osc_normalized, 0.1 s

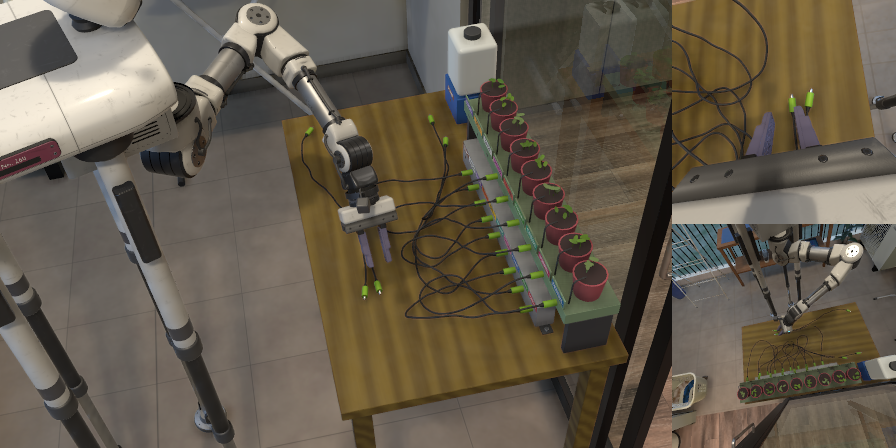R 538 -232 63, -12 -56 -82, -98 20 0, 28. Base. Camera 37 -1233 1335, 27 64 -72, 88 -47 -10

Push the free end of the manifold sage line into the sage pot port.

[-0.018, -0.009, -0.024, 0.001, -0.002, -0.032, 0.48, 0.000, 0.000, 0.000]
